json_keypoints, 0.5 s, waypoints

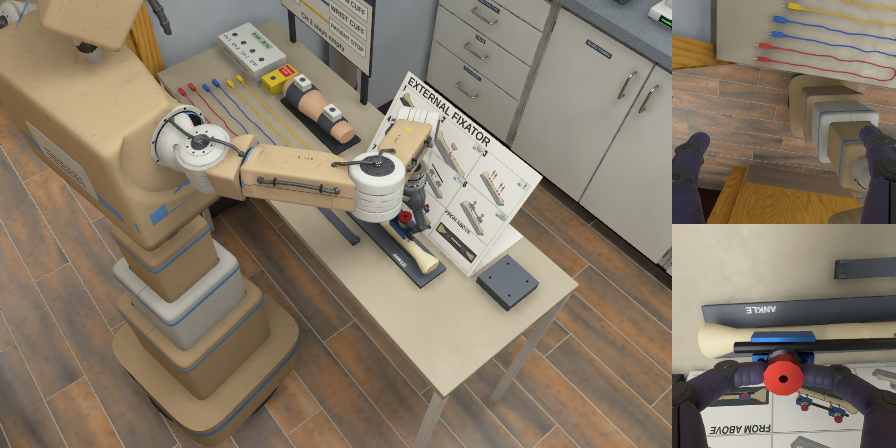R 353 -494 117, 2 0 -100, 29 96 1, 22, tips 0 -20 128, 0 19 129. L 298 281 327, 0 0 -100, 0 -100 0, 126, tips 0 75 146, 0 -74 147. Base. Camera -338 -888 1215, 43 38 -82, 66 -76 0
{"right": {"points": [350.5, -494.3, 236.8, 346.4, -514.5, 116.7, 358.6, -473.8, 116.9], "thumb": [0.0, -20.2, 128.4], "index": [0.0, 18.8, 129.3]}, "left": {"points": [298.5, 280.4, 446.8, 298.2, 207.6, 326.6, 298.2, 353.7, 326.9], "thumb": [0.0, 74.6, 146.0], "index": [0.0, -74.1, 146.5]}, "base": [0.0, 0.0, 0.000]}

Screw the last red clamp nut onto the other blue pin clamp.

{"right": {"points": [353.1, -495.2, 237.1, 340.2, -495.9, 117.0, 367.7, -493.2, 117.2], "thumb": [0.0, -7.3, 121.9], "index": [0.0, -0.5, 118.8]}, "left": {"points": [298.7, 280.5, 446.8, 298.4, 207.6, 326.8, 298.3, 353.7, 326.9]}, "base": [0.1, 0.2, 0.000]}
